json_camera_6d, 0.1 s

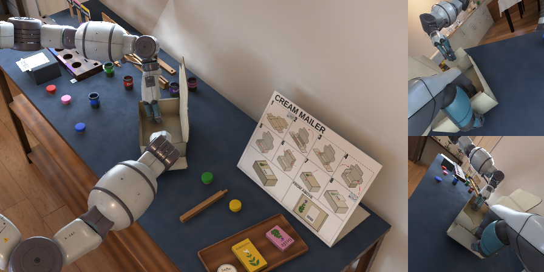R -127 80 1668, 12 55 83, -12 -82 56, 0, tips 20 48 153, 25 65 154, 7 66 154. L -185 -85 1913, 13 68 72, -12 -71 69, 42, tips 21 -27 153, 30 -89 154, 6 -89 154. Base. Camera 1324, 0 -70 -71
{"right": {"position": [-0.127, 0.080, 1.668], "rotation": [-0.986, 0.167, 0.029, -0.122, -0.818, 0.562], "gripper": 0.000, "thumb": [0.020, 0.048, 0.153], "index": [0.025, 0.065, 0.154], "middle": [0.007, 0.066, 0.154]}, "left": {"position": [-0.185, -0.085, 1.913], "rotation": [-0.985, 0.172, 0.009, -0.117, -0.710, 0.694], "gripper": 0.042, "thumb": [0.021, -0.027, 0.153], "index": [0.030, -0.089, 0.154], "middle": [0.006, -0.089, 0.154]}, "base": [0.000, 0.000, 0.000]}

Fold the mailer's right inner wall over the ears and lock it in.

{"right": {"position": [-0.128, 0.052, 1.671], "rotation": [-0.982, 0.188, 0.006, -0.122, -0.662, 0.739], "gripper": 0.000, "thumb": [0.025, 0.076, 0.141], "index": [0.028, 0.046, 0.147], "middle": [0.007, 0.056, 0.150]}, "left": {"position": [-0.186, -0.076, 1.923], "rotation": [-0.985, 0.169, 0.013, -0.116, -0.726, 0.678], "gripper": 0.042, "thumb": [0.022, -0.028, 0.153], "index": [0.031, -0.093, 0.156], "middle": [0.006, -0.089, 0.154]}, "base": [0.000, 0.000, 0.000]}
